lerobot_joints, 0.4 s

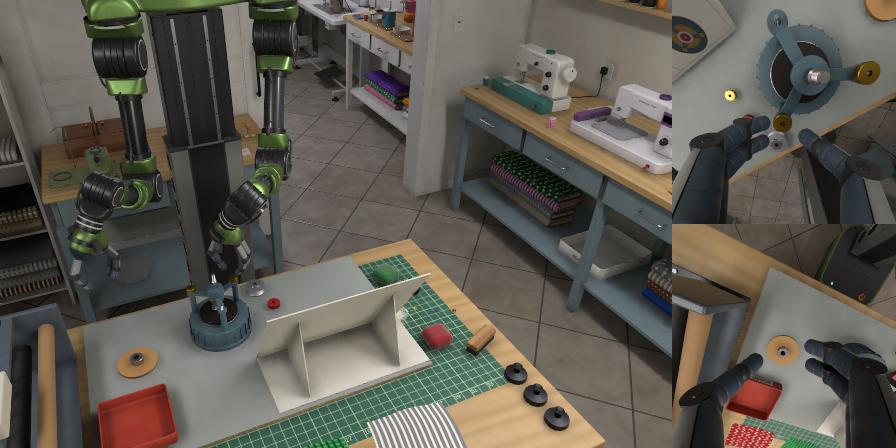R joints 21 3 121 -25 -92 -147, 451 -410 1085, -1 0 -100, -47 88 1, 45, tips 0 -32 145, 12 30 146, -12 30 146. L joints -29 21 88 42 -110 95, 478 -83 1034, 0 0 -100, -63 -77 0, 30, tips 0 24 145, 12 -23 146, -12 -23 147. Torso joints 780. Base. Camera 1696 -336 1971, -76 35 -55, 42 91 0
{"right_j1.pos": 20.6, "right_j2.pos": 2.7, "right_j3.pos": 121.5, "right_j4.pos": -25.3, "right_j5.pos": -92.3, "right_j6.pos": -146.9, "right_grip.pos": 36, "right_thumb_x.pos": 0.0, "right_thumb_y.pos": -31.6, "right_thumb_z.pos": 145.3, "right_index_x.pos": 11.5, "right_index_y.pos": 30.4, "right_index_z.pos": 146.3, "right_middle_x.pos": -11.5, "right_middle_y.pos": 30.4, "right_middle_z.pos": 146.3, "left_j1.pos": -29.4, "left_j2.pos": 20.8, "left_j3.pos": 88.0, "left_j4.pos": 42.3, "left_j5.pos": -110.4, "left_j6.pos": 94.8, "left_grip.pos": 24, "left_thumb_x.pos": 0.0, "left_thumb_y.pos": 24.5, "left_thumb_z.pos": 145.1, "left_index_x.pos": 11.5, "left_index_y.pos": -23.1, "left_index_z.pos": 146.2, "left_middle_x.pos": -11.5, "left_middle_y.pos": -23.0, "left_middle_z.pos": 146.6, "t1.pos": 779.7, "forward.pos": 0.0, "left.pos": 0.0, "turn_left.pos": 0.0}

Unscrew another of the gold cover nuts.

{"right_j1.pos": 20.6, "right_j2.pos": 2.8, "right_j3.pos": 121.4, "right_j4.pos": -25.3, "right_j5.pos": -92.3, "right_j6.pos": -146.8, "right_grip.pos": 36, "right_thumb_x.pos": 0.0, "right_thumb_y.pos": -31.8, "right_thumb_z.pos": 145.3, "right_index_x.pos": 11.5, "right_index_y.pos": 30.5, "right_index_z.pos": 146.0, "right_middle_x.pos": -11.5, "right_middle_y.pos": 30.5, "right_middle_z.pos": 146.0, "left_j1.pos": -29.4, "left_j2.pos": 21.3, "left_j3.pos": 85.9, "left_j4.pos": 42.1, "left_j5.pos": -112.2, "left_j6.pos": 90.4, "left_grip.pos": 24, "left_thumb_x.pos": 0.0, "left_thumb_y.pos": 24.4, "left_thumb_z.pos": 145.1, "left_index_x.pos": 11.5, "left_index_y.pos": -23.0, "left_index_z.pos": 146.2, "left_middle_x.pos": -11.5, "left_middle_y.pos": -23.4, "left_middle_z.pos": 146.6, "t1.pos": 779.7, "forward.pos": 0.0, "left.pos": -0.2, "turn_left.pos": 0.0}
